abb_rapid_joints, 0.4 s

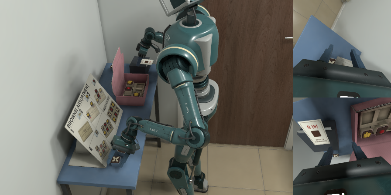R joints -3 28 2 124 30 -95 6, 403 -305 126, 38 5 -92, -14 99 0, 60. L joints -39 41 13 127 1 -75 -38, 285 482 83, 36 53 -77, 75 33 58, 55. Torso joints 492. Base. Camera -205 1414 1273, 25 -74 -62, -96 -27 -6
T_ROB_R: MoveAbsJ [-2.9,28.3,2.4,123.8,29.5,-95.1,6.0], vmax, fine, tool0;
T_ROB_R: g_MoveTo 60.0;
T_ROB_L: MoveAbsJ [-39.4,41.3,12.7,126.5,0.9,-75.2,-38.1], vmax, fine, tool0;
T_ROB_L: g_MoveTo 55.0;
Set_torso [491.8];
Set_base [0.0,0.0,0.0];

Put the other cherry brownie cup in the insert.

T_ROB_R: MoveAbsJ [-3.7,29.4,5.0,123.9,31.3,-94.5,4.9], vmax, fine, tool0;
T_ROB_L: MoveAbsJ [-29.2,42.9,-6.0,127.0,-7.9,-89.4,-44.5], vmax, fine, tool0;
T_ROB_L: g_MoveTo 56.5;
Set_base [-0.2,0.1,0.0];
